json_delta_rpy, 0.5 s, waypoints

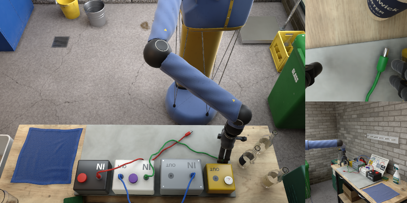R 856 -27 60, 1 2 -100, 98 -21 0, 120, tips 0 -71 177, 15 71 179, -15 71 179. Base. Camera 1317 -385 1283, -53 -1 -85, 2 100 -2

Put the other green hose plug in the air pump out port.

{"arm": {"position": {"x": 1.3, "y": 1.0, "z": -18.3}, "rotation": {"roll": 0.1, "pitch": -0.4, "yaw": -0.5}, "grip": 0.68, "thumb": {"thumb_x": 0.0, "thumb_y": 11.2, "thumb_z": -0.4}, "index": {"index_x": 0.0, "index_y": -0.1, "index_z": -0.7}, "middle": {"middle_x": 0.0, "middle_y": -13.3, "middle_z": -0.5}}}
